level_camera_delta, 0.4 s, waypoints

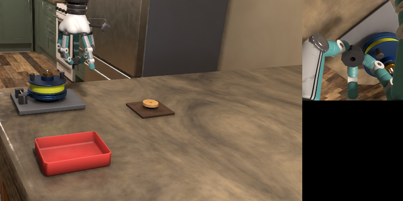R -223 287 1108, 0 100 -1, -89 0 -45, 28, tips 0 -22 145, 89 -29 145, 13 17 146, -13 18 146, -94 -31 144. Base. Camera 421, 3 34 94, 100 -10 0

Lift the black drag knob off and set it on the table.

R551558554501557500485t500528481i500500500m481480482r518476481l495498496
